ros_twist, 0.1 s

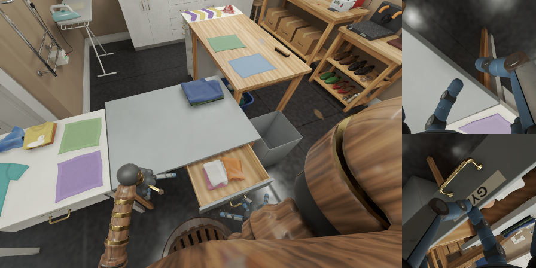R 197 -316 786, 64 1 -76, 76 1 64, 0, tips 0 -8 178, 138 0 164, 0 9 179, -138 0 165. L 440 150 900, 17 0 -99, -99 0 -17, 36, tips 0 28 179, 146 0 158, 0 -28 179, -143 0 160. Base. Head -20 56. Camera 99 -23 1766, 52 -19 -83, -34 -94 0

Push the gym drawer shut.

right_twist: {linear: {x: -0.058, y: 0.016, z: -0.087}, angular: {x: 0.02, y: -0.32, z: 0.00}}
right_gripper: {position: 0.000}
right_thumb: {thumb_x: 0.000, thumb_y: 0.000, thumb_z: 0.000}
right_index: {index_x: 0.000, index_y: 0.000, index_z: 0.000}
right_middle: {middle_x: 0.000, middle_y: 0.000, middle_z: 0.000}
right_ring: {ring_x: 0.000, ring_y: 0.000, ring_z: 0.000}
left_twist: {linear: {x: 0.000, y: 0.000, z: 0.000}, angular: {x: 0.00, y: 0.00, z: 0.00}}
left_gripper: {position: 0.036}
left_thumb: {thumb_x: 0.000, thumb_y: 0.000, thumb_z: 0.000}
left_index: {index_x: 0.000, index_y: 0.000, index_z: 0.000}
left_middle: {middle_x: 0.000, middle_y: 0.000, middle_z: 0.000}
left_ring: {ring_x: 0.000, ring_y: 0.000, ring_z: 0.000}
cmd_vel: {linear: {x: 0.000, y: 0.000}, angular: {z: 0.00}}
head: {pan: 0.00, tilt: 0.00}
